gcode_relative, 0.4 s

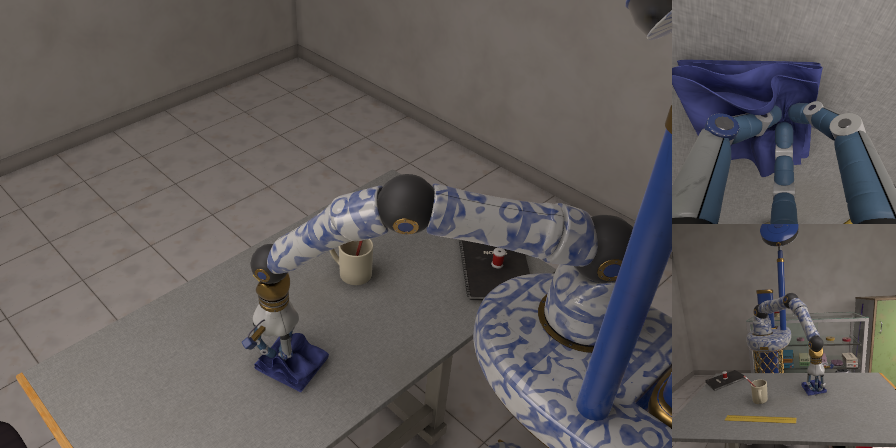R 509 361 21, -1 0 -100, 98 -21 -1, 9, tips 0 -11 147, 12 7 147, -11 6 147. Camera -322 909 1191, 58 -50 -64, -66 -75 -1

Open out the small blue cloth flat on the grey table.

G91 G1 X-0.1 Y0.3 Z-1.2 A0.0 B0.0 C0.0 S0.0
M100 (thumb) 0.0 5.9 -0.3
M100 (index) -4.8 -2.7 -0.5
M100 (middle) 5.5 -3.4 0.2
